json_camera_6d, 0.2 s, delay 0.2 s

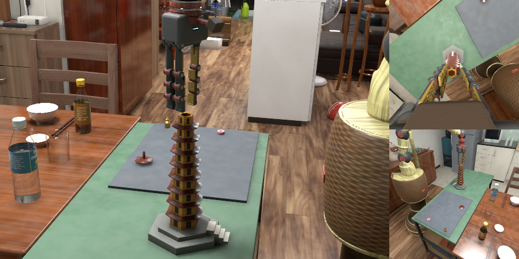R -22 -67 1045, -3 93 37, 65 -26 71, 39. Base. Camera 649, 2 -93 -37
{"arm": {"position": [-0.022, -0.067, 1.045], "rotation": [-0.755, -0.258, 0.603, 0.655, -0.262, 0.709], "gripper": 0.039}, "base": [0.000, 0.000, 0.000]}

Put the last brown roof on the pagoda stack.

{"arm": {"position": [-0.050, -0.078, 1.125], "rotation": [-0.761, -0.252, 0.598, 0.649, -0.265, 0.713], "gripper": 0.066}, "base": [0.000, 0.000, 0.000]}
